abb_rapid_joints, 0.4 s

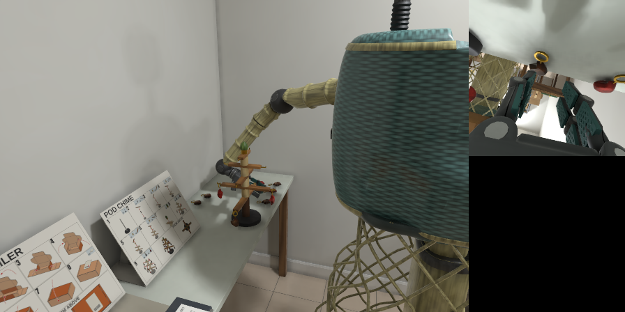R joints 79 32 37 54 135 101 6, 621 -457 60, -89 2 -45, -2 -100 -1, 47. Torso joints 813. Base. Camera 49 1016 803, 41 -85 -33, -91 -42 -4
MoveAbsJ [79.1,32.3,36.9,54.0,135.1,101.5,5.9], vmax, fine, tool0;
g_MoveTo 47.5;
Set_torso [812.6];
Set_base [0.0,0.0,0.0];

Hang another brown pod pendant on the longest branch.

MoveAbsJ [79.4,33.2,36.4,61.3,133.9,97.0,9.1], vmax, fine, tool0;
